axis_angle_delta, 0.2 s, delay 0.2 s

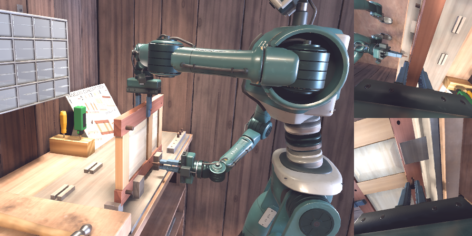R 429 -124 828, 100 -2 0, 0 0 -100, 12. L 495 -74 1035, 0 0 -100, 100 -2 0, 24. Base. Camera 191 906 1279, 18 -95 -24, -98 -20 5

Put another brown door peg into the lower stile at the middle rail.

right position: 1.2 0.0 0.3; gripper: 0.0
left position: 0.0 0.0 -0.1; rotation: 0.37 -0.71 0.60 0.2; gripper: 0.0
base: 0.0 0.0 0.0
